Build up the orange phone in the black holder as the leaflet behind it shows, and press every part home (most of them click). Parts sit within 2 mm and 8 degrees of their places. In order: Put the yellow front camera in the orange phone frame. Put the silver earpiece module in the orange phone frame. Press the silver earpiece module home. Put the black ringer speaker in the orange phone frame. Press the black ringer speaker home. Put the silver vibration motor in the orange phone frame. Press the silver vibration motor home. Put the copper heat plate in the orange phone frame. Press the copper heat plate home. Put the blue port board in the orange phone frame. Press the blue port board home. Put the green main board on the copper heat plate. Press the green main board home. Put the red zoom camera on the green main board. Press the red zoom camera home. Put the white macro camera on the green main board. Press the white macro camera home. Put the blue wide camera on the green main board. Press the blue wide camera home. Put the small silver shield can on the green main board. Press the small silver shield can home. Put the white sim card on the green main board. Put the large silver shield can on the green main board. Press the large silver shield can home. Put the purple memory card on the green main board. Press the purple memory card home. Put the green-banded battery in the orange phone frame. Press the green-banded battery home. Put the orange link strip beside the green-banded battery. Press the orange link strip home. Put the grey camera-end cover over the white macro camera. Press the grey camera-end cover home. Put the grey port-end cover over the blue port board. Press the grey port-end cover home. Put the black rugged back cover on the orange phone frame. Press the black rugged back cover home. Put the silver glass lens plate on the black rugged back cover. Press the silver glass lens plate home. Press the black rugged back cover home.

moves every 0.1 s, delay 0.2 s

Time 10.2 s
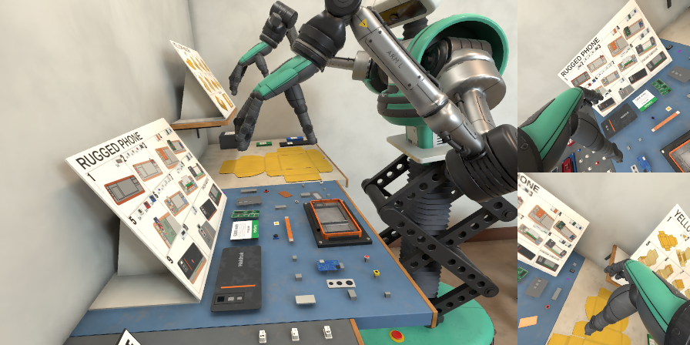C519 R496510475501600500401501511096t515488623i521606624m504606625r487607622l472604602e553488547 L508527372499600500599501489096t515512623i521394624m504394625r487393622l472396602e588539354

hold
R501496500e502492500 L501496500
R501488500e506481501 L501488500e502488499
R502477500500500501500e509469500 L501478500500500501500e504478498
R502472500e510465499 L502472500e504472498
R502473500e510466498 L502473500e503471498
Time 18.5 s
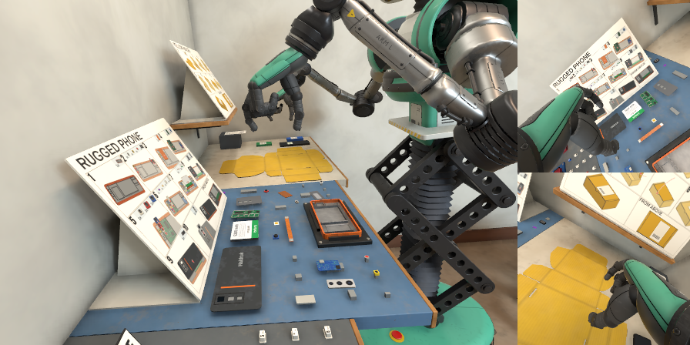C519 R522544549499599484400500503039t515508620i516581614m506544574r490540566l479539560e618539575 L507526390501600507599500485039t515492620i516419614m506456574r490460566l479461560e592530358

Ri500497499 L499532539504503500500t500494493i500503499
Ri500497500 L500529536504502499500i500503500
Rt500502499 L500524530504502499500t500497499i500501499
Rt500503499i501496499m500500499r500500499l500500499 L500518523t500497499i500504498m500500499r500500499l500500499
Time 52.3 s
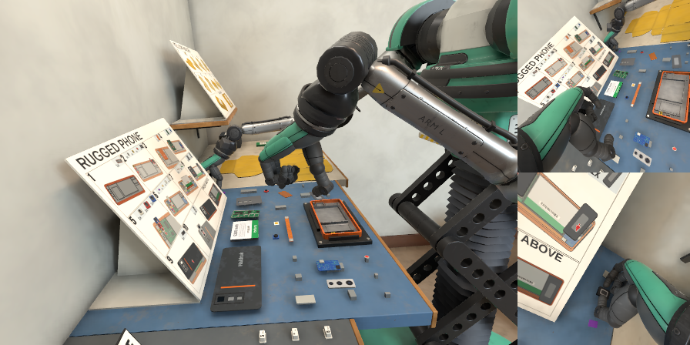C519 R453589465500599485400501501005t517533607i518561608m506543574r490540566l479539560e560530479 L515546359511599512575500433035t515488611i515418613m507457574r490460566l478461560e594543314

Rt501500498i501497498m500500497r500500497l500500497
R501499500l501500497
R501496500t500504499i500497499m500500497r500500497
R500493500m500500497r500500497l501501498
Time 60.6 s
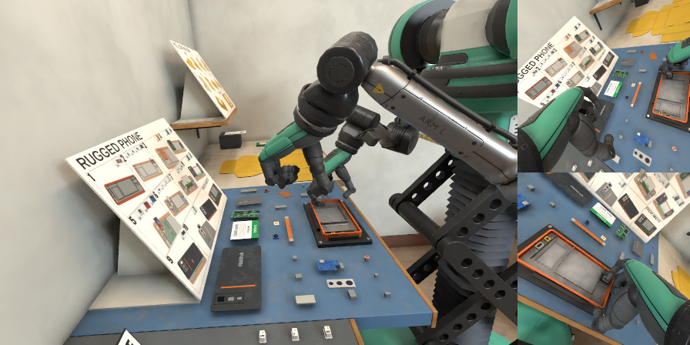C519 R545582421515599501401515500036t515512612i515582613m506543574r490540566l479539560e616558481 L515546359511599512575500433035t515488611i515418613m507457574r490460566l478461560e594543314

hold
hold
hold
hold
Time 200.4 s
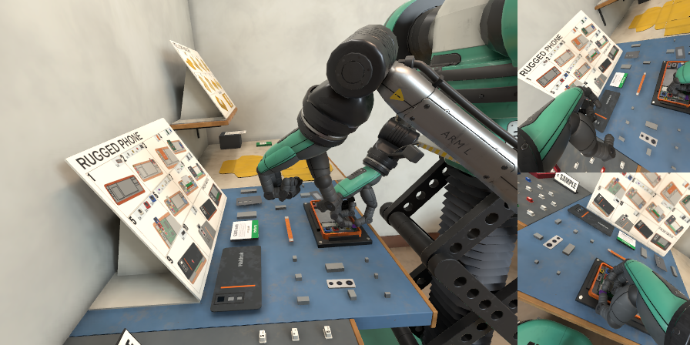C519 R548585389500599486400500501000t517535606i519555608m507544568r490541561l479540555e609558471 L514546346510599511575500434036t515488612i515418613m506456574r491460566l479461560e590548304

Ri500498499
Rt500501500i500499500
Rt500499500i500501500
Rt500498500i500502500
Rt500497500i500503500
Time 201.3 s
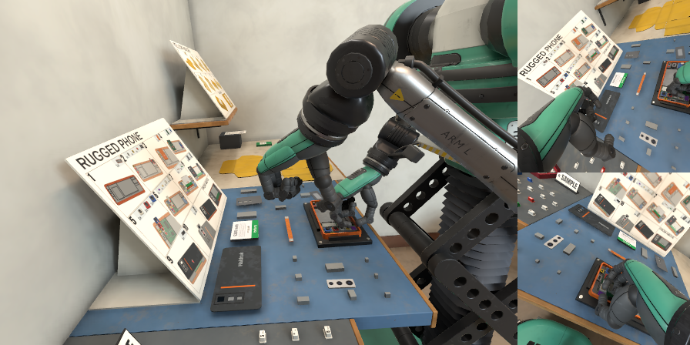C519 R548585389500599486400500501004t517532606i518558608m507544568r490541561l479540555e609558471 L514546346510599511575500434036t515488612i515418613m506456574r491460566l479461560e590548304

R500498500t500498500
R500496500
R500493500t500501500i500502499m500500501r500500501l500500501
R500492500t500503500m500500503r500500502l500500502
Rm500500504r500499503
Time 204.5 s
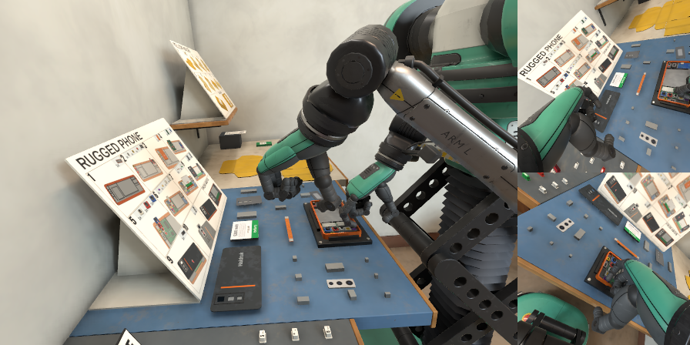C519 R557583389514599501401514501036t515512612i515581613m507543574r490540566l479539559e609560461 L514546346510599511575500434036t515488612i515418613m506456574r491460566l479461560e590548304

R499501500
hold
hold
Ri500502501
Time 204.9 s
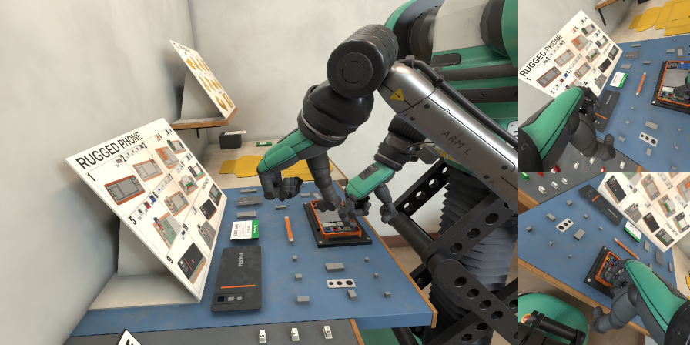C519 R557583389514599501401514501035t515512612i515581612m507543574r490540566l479539559e609560461 L514546346510599511575500434036t515488612i515418613m506456574r491460566l479461560e590548304

hold
R500500500
R500498500
R500495501
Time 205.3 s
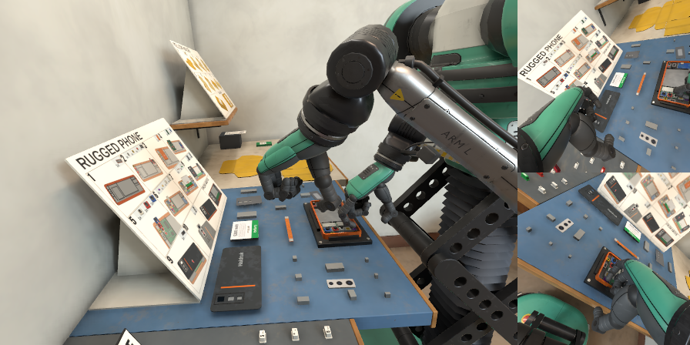C519 R557583389514599501401514501035t515512612i515581613m507543574r490540566l479539559e609560461 L514546346510599511575500434036t515488612i515418613m506456574r491460566l479461560e590548304

R500491504
R500489505
R500492504i500499500
hold
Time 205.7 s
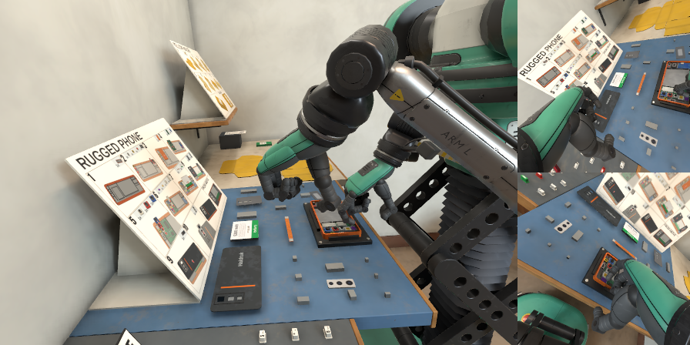C519 R557580390514599501401514501036t515512612i515583613m507543574r490540566l479539559e608560461 L514546346510599511575500434036t515488612i515418613m506456574r491460566l479461560e590548304

hold
hold
R501503497
R502505495
R502507496
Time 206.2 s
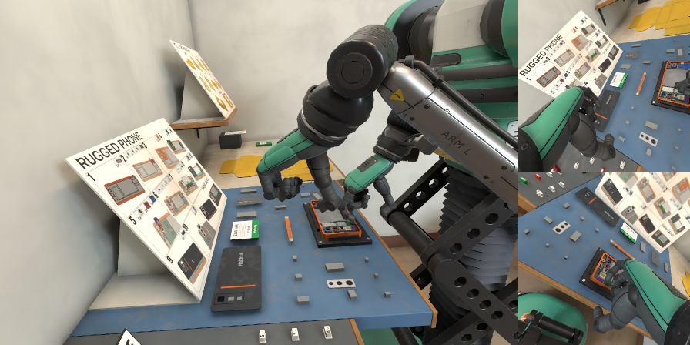C519 R557580390514599501401514501036t515512612i515582613m507543574r490540566l479539559e608560461 L514546346510599511575500434036t515488612i515418613m506456574r491460566l479461560e590548304

R500507498
R500505500
R500502500
hold
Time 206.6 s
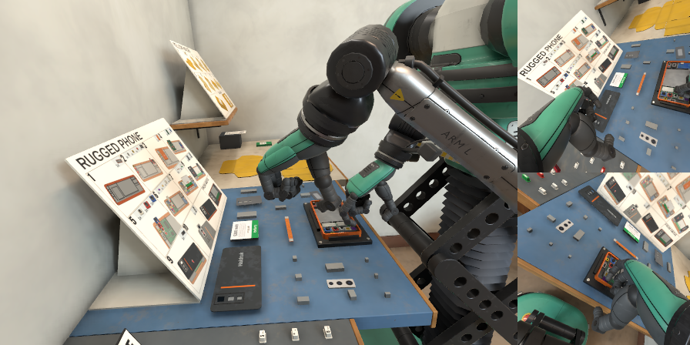C519 R557583389514599501401514501036t515512612i515582613m507543574r490540566l479539559e609560461 L514546346510599511575500434036t515488612i515418613m506456574r491460566l479461560e590548304

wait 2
R500501500
R500502500
R500503500
hold
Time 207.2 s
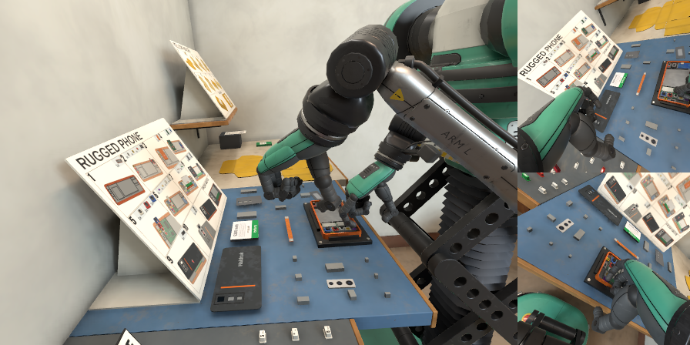C519 R557583389514599501401514501036t515512612i515582613m507543574r490540566l479539559e609560461 L514546346510599511575500434036t515488612i515418613m506456574r491460566l479461560e590548304

R500503500i500501500
hold
hold
R501501501
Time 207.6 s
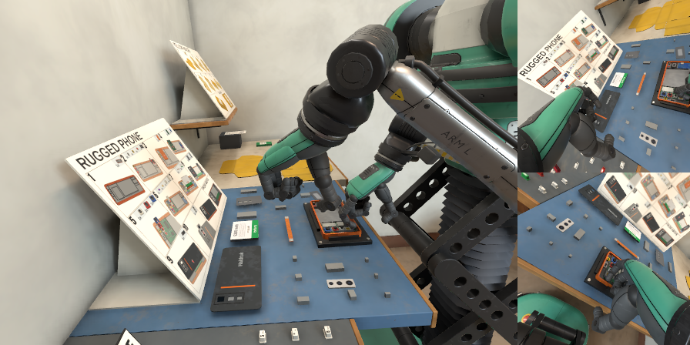C519 R557584389514599501401514501035t515512612i515581612m507543574r490540566l479539559e609560461 L514546346510599511575500434036t515488612i515418613m506456574r491460566l479461560e590548304

hold
R501501501501500499500
hold
hold
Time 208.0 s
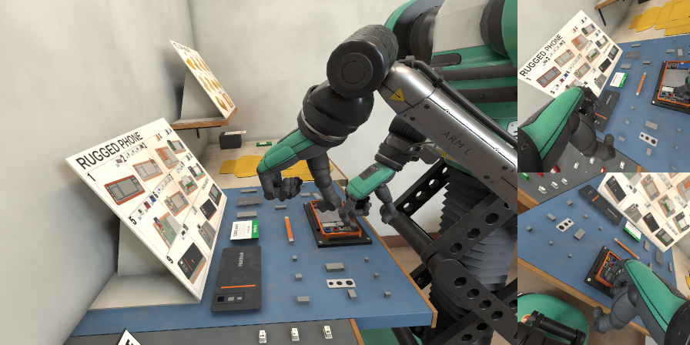C519 R557583389514599501401514501036t515512612i515581612m507543574r490540566l479539559e609560461 L514546346510599511575500434036t515488612i515418613m506456574r491460566l479461560e590548304

R500501500i499501501
hold
hold
hold
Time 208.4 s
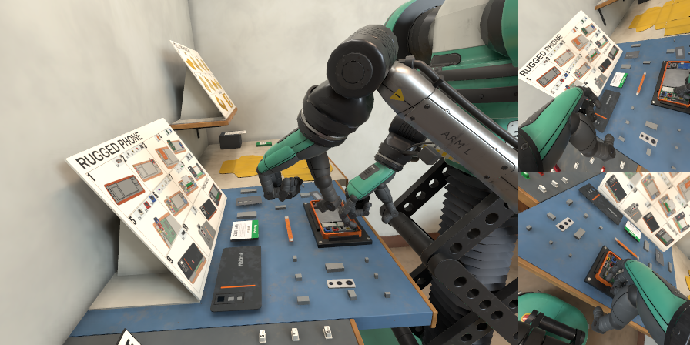C519 R557583389514599501401514501036t515512612i515581612m507543574r490540566l479539559e609560461 L514546346510599511575500434036t515488612i515418613m506456574r491460566l479461560e590548304

hold
R500492500
R500483500i500502501
R500484500i500501500
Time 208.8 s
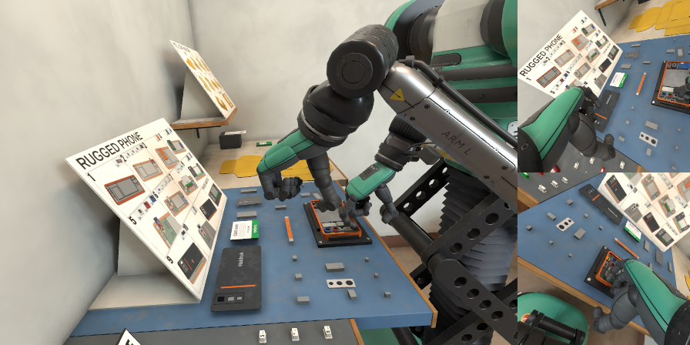C519 R557583389514599502401514501036t515512612i515582613m507543574r490540566l479539559e609560461 L514546346510599511575500434036t515488612i515418613m506456574r491460566l479461560e590548304

Ri501499500
hold
hold
B500504500
B500514500
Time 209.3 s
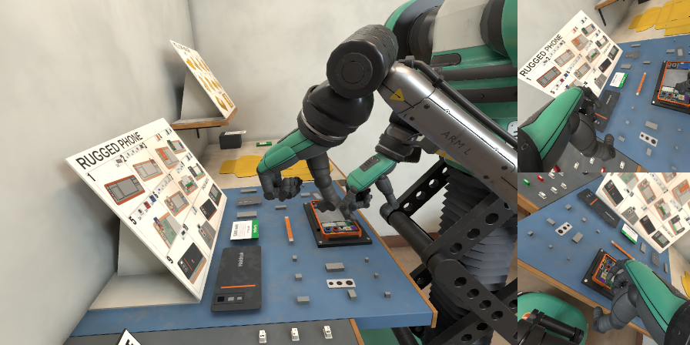C519 R557579389514599502401514501036t515512612i515582613m507543574r490540566l479539559e608560459 L514546346510599511575500434036t515488612i515418613m506456574r491460566l479461560e590548304

B501526500
B501534499
B501536499
B501529500
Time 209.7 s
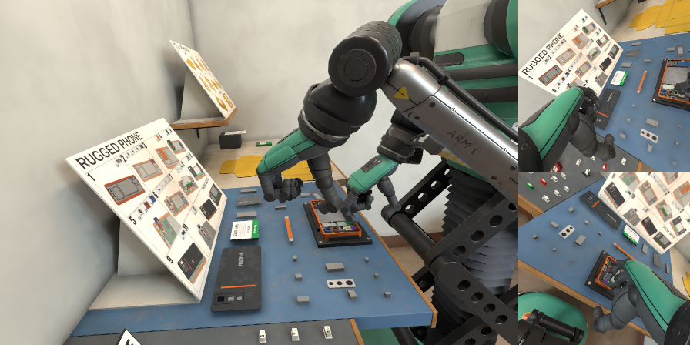C519 R557579383514599501401514501036t515512612i515582613m507543574r490540566l479539559e608560450 L514546340510599511575500434036t515488612i515418613m506456574r491460566l479461560e590548295

B501516500
hold
hold
hold
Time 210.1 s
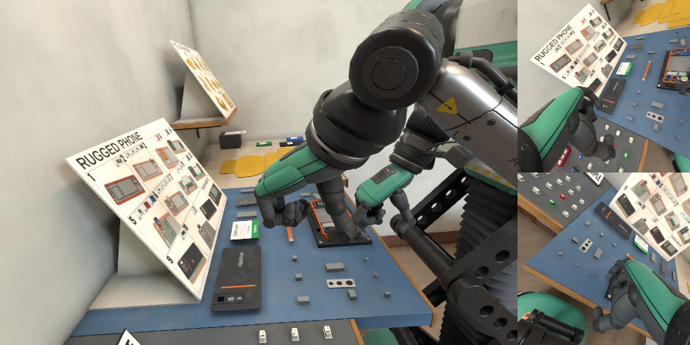C519 R557579371515599502401515501036t515512612i515582613m507543574r490540566l479539559e608560442 L514546329510599512575500434036t515488612i515418613m506456574r491460566l479461560e590548287

hold
hold
hold
hold
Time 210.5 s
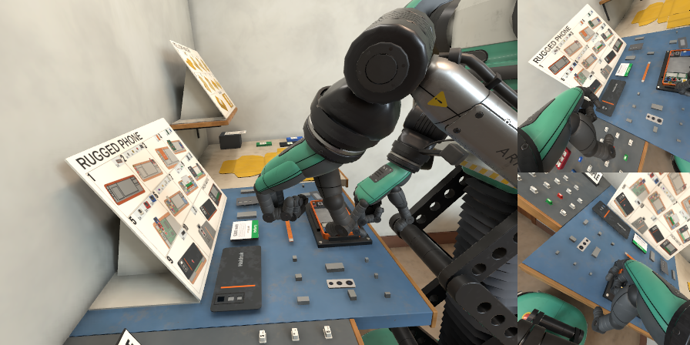C519 R557579373514599502401514501036t515512612i515582613m507543574r490540566l479539559e608560443 L514546330510599511575500434036t515488612i515418613m506456574r491460566l479461560e590548287

hold
hold
hold
R496494501500495500500t500496505i500505506
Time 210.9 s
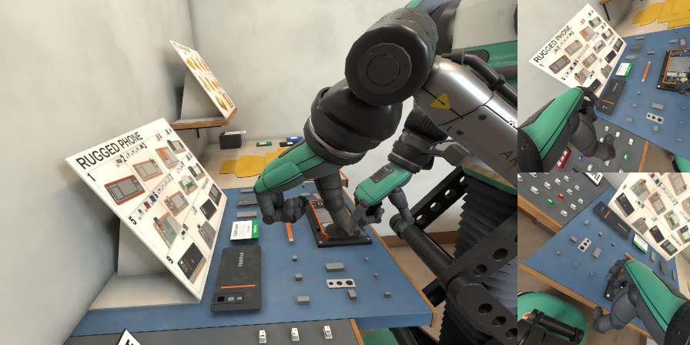C519 R557579373514599501401514501036t515512612i515582613m507543574r490540566l479539559e608560443 L514546330510599511575500434036t515488612i515418613m506456574r491460566l479461560e590548287

R490489504500490501500t500493511i500510512
R481489507500485501500t497486511i500511510
R474494510500482501500t499488507i500509505
R471497511500481502500t502492502i500507501
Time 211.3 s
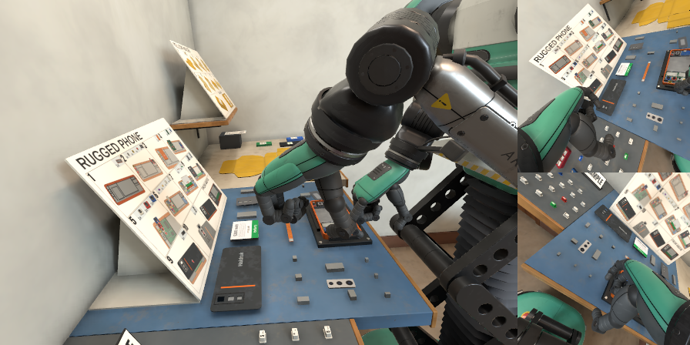C519 R554576373514599503401514492046t515506620i515591623m507543574r490540566l479539559e604560445 L514546330510599511575500434036t515488612i515418613m506456574r491460566l479461560e590548287

R470499512499481502500t502496500
R470499512499482501500
R469499512499482501500
R469500511499481502500
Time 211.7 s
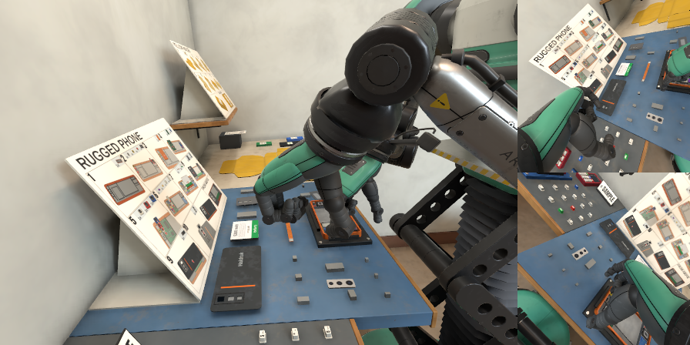C519 R542575378511599506407512466061t516495624i515599625m507543574r490540566l479539559e596558452 L514546330510599511575500434036t515488612i515418613m506456574r491460566l479461560e590548287

R470500511499481502500
R470500512499481501500
R470500512498482501500
R470500512498482501500
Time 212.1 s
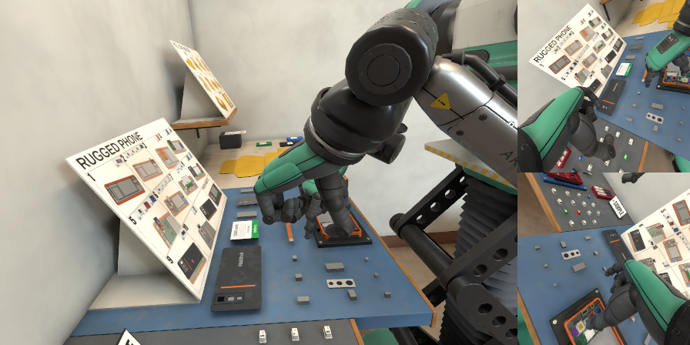C519 R529575382508599507419510443062t515495624i515600625m507543574r490540566l479539559e588554458 L514546330510599511575500434036t515488612i515418613m506456574r491460566l479461560e590548287

R470500512498481502500
R469500512498481502500
R469500511498481501500
R470500511499482501500
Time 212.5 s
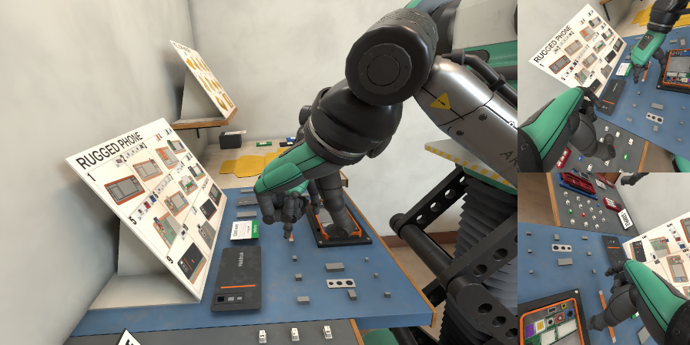C519 R516575386504600507437508423062t515495624i515600625m507543574r490540566l479539559e580550463 L514546330510599511575500434036t515488612i515418613m506456574r491460566l479461560e590548287

R470500512499482501500
R470500512498481501500
R470499512498481500500
R470500512498481500500
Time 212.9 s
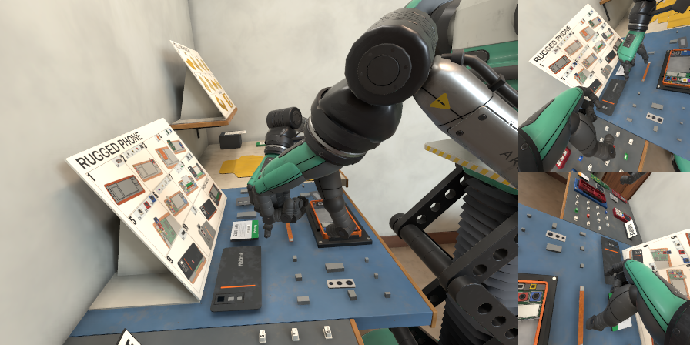C519 R503575391502600505459506409062t515495624i515600625m507543574r490540566l479539559e570545463 L514546330510599511575500434036t515488612i515418613m506456574r491460566l479461560e590548287

R470501511498481500500
R472503510499483501500
R476504509499485501500
R484507507499488500500
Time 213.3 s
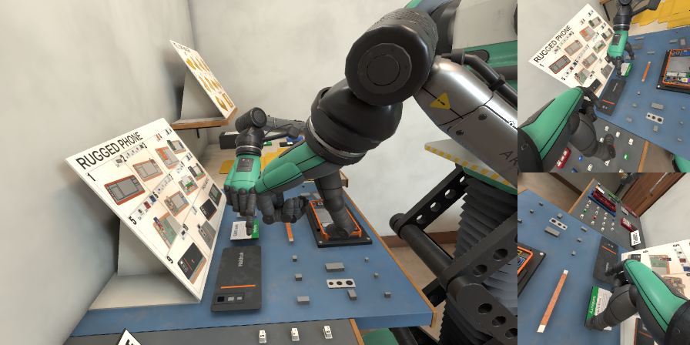C519 R491575395502600503485503401062t515495624i515600625m507543574r490540566l479539559e560539459 L514546330510599511575500434036t515488612i515418613m506456574r491460566l479461560e590548287

R492509504499491500500
R498507501500495501500
R500503500
hold
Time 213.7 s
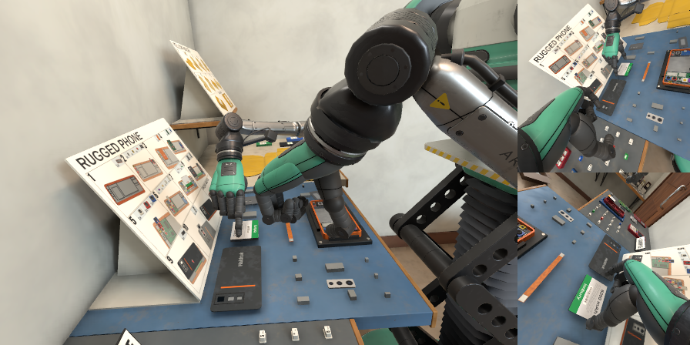C519 R485578397501600501500501400062t515495624i515600625m507543574r490540566l479539559e555536456 L514546330510599511575500434036t515488612i515418613m506456574r491460566l479461560e590548287

R501500500500500500500
hold
R503504502
R506507503499500500500
R506509503
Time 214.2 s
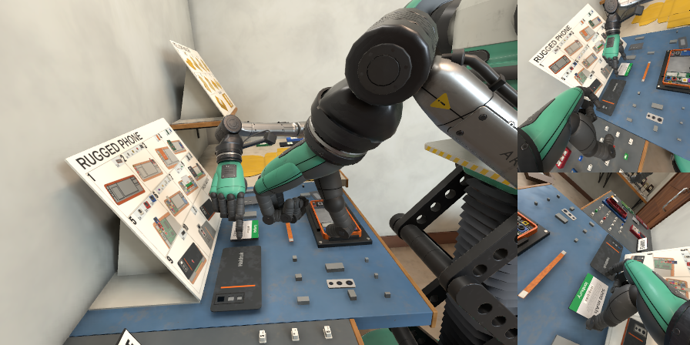C519 R485579397500600501501501400062t515495624i515600625m507543574r490540566l479539559e556537456 L514546330510599511575500434036t515488612i515418613m506456574r491460566l479461560e590548287

R504508502
R502507501
R501506500
R500504500
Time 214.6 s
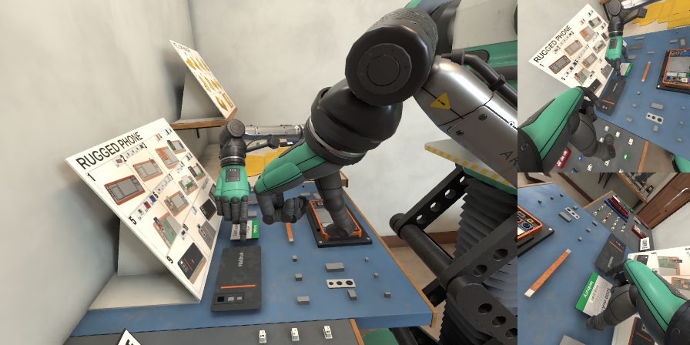C519 R487582398500600501501501400062t515495624i515600625m507543574r490540566l479539559e558538457 L514546330510599511575500434036t515488612i515418613m506456574r491460566l479461560e590548287

hold
hold
R501499500
hold
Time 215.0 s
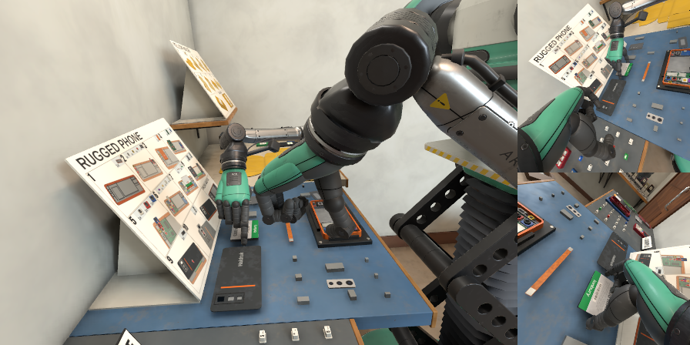C519 R487584398501600501501501400062t515495624i515600625m507543574r490540566l479539559e558538457 L514546330510599511575500434036t515488612i515418613m506456574r491460566l479461560e590548287

hold
Rt500504500i500497500
Rt500506500i500494500
Rt500506500
Rt500506500i500495500
Ri500499500
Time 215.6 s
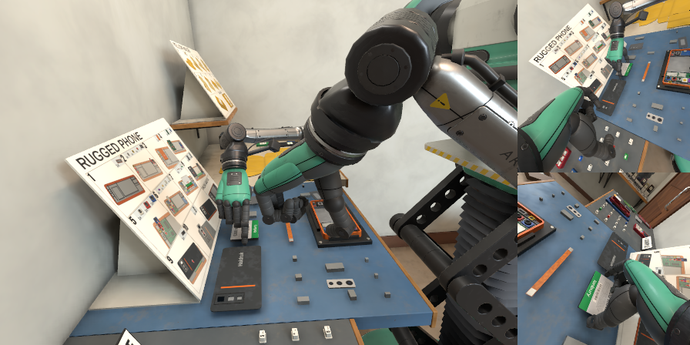C519 R487584398501600501501501400054t516500624i515594625m507543574r490540566l479539559e558538457 L514546330510599511575500434036t515488612i515418613m506456574r491460566l479461560e590548287

Rt500506501i500494501m500500499r500500499l500500499
R500499500t500509501i500490501m500500497r500500497l500500497
R500497500
R500495500t500510501i500490501m500500497r500500497l501500497
R500492500m500500497r500500497l501501498
R500490500t500510500m500500497l501501498
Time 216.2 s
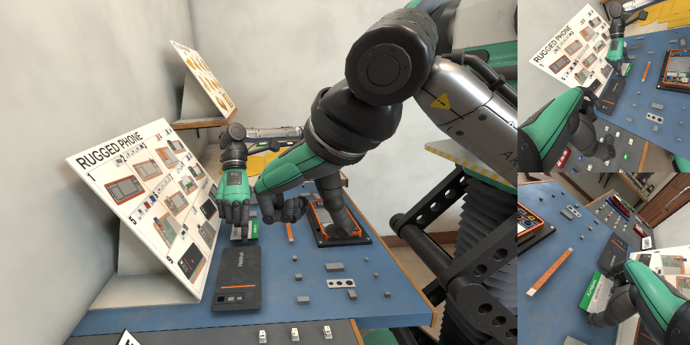C519 R487583398500600501501501400052t515502624i515593625m507543571r491540563l479539557e558538457 L514546330510599511575500434036t515488612i515418613m506456574r491460566l479461560e590548287

R500488500m500500497r500500497l500500498
R500487500
R500491500m500500497r499500497l500500498
hold
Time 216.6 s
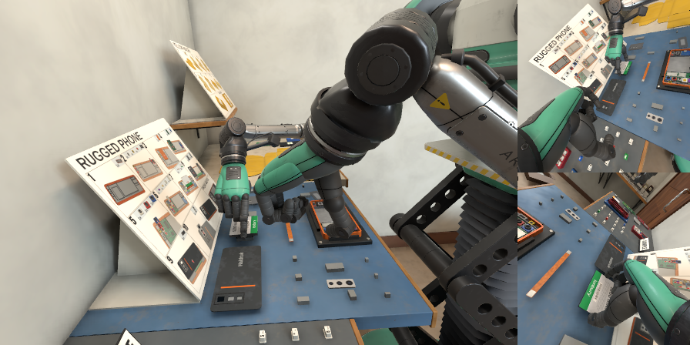C519 R487579398500600501501501400051t515502624i515593625m507544568r491540560l479540554e557537458 L514546330510599511575500434036t515488612i515418613m506456574r491460566l479461560e590548287

Rm500500497r500501498l500501498
hold
R502498500
R507494501i501490501m500501499r499501499l500501499
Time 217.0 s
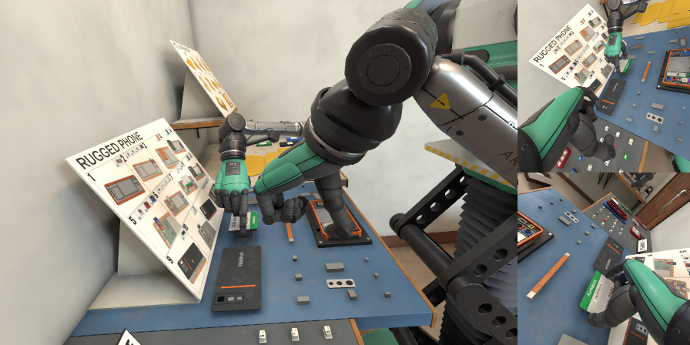C519 R487578398500600501501501400051t515502624i515593625m507544564r490540557l479540552e557537458 L514546330510599511575500434036t515488612i515418613m506456574r491460566l479461560e590548287

R514491502
R527493505499500500500
R539496507r500502499
R550500509499500500500
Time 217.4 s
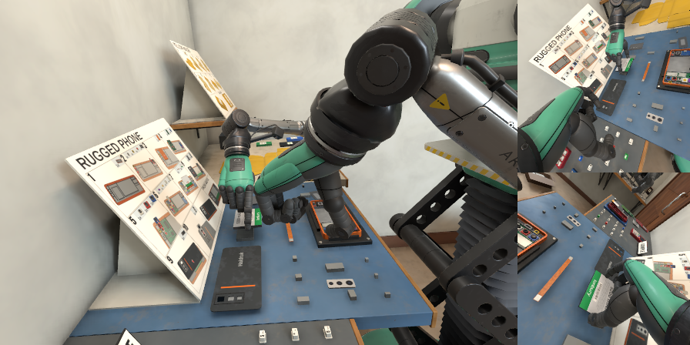C519 R493575399500600500501500400052t515502624i515593626m507544563r490541556l478541551e561539462 L514546330510599512575500434036t515488612i515418613m506456574r491460566l479461560e590548287

R555501509
R559502510499500500500
R558501510
R553501509
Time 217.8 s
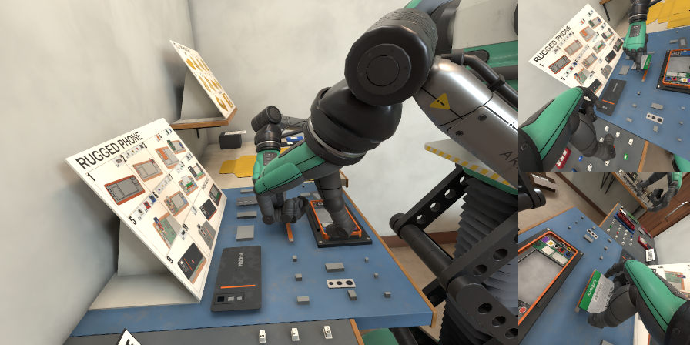C519 R514575403499600499501499400052t515502624i515593626m507545563r490543556l478541551e578542474 L514546330510599512575500434036t515488612i515418613m506456574r491460566l479461560e590548287

R546501507
R537502506
R528503505
R519504503
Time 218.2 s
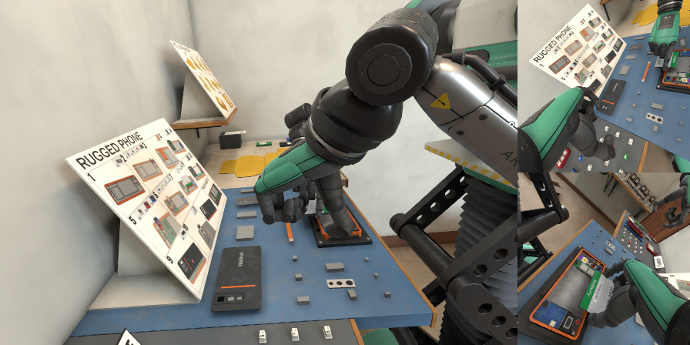C519 R534576407499600499501499400052t515502624i515593626m507545563r490543556l478541551e593539485 L514546330510599512575500434036t515488612i515418613m506456574r491460566l479461560e590548287

R512505502
R506504501500500500500
hold
hold
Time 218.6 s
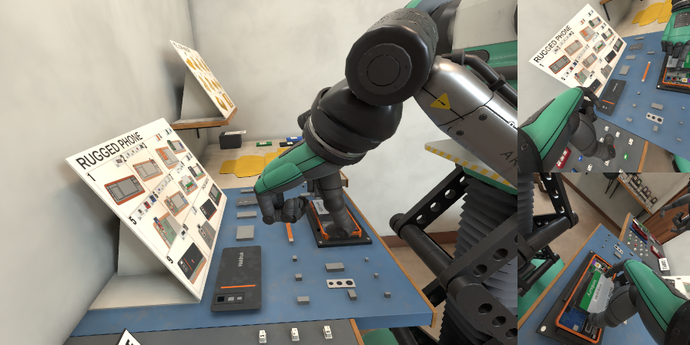C519 R539578408499600499501499400052t515502624i515593626m507545563r490543556l478541551e597537488 L514546330510599511575500434036t515488612i515418613m506456574r491460566l479461560e590548287

hold
R499502499
R500504499
R500505499
R500504499500501501500
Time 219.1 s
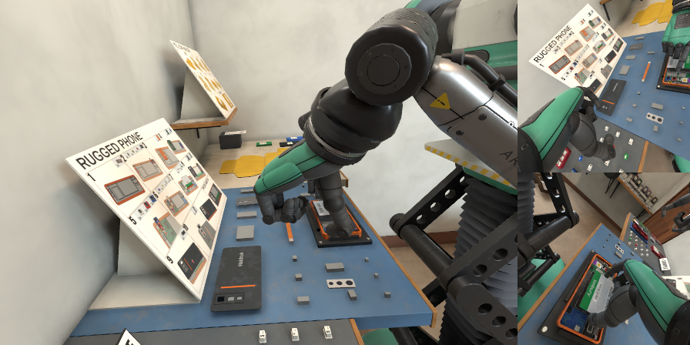C519 R539579408499600499501499400052t515502624i515593626m507545563r490543556l478541551e597538487 L514546330510599511575500434036t515488612i515418613m506456574r491460566l479461560e590548287

R500503499
hold
hold
hold
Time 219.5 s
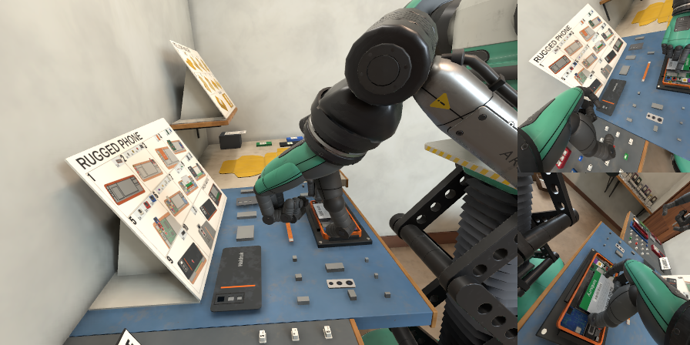C519 R539580407498600499500499400052t515502624i515593626m507545563r490543556l478541551e598538487 L514546330510599511575500434036t515488612i515418613m506456574r491460566l479461560e590548287

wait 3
Rt501509501
hold
hold
R500499500501499500500
